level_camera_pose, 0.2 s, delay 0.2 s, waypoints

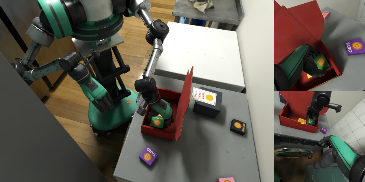R -146 592 400, 5 100 6, 75 0 -66, 78, tips 15 0 125, 21 93 125, 4 93 126, -13 94 121, -27 94 108. L 100 665 330, -14 99 -4, -95 -12 30, 53, tips 16 -8 124, 21 -77 125, 4 -76 125, -13 -75 121, -28 -90 109. Base. Camera 720, 0 79 61, 100 0 0
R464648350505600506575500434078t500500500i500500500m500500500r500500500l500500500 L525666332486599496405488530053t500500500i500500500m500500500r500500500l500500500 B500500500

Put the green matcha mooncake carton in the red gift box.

Rl500501500 L525675332486599496405488529038t501496500i500502500m500502500r500501500
